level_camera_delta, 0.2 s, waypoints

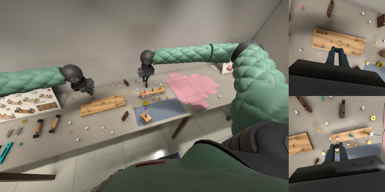R 8 499 594, -5 99 15, 95 0 31, 15. L -376 486 459, -10 95 31, 95 0 30, 13. Base. Head -17 49. Camera 694, 0 76 65, 100 0 0

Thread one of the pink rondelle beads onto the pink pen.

R501500500500500500495 L500501500500500500496 B500500500 E504499
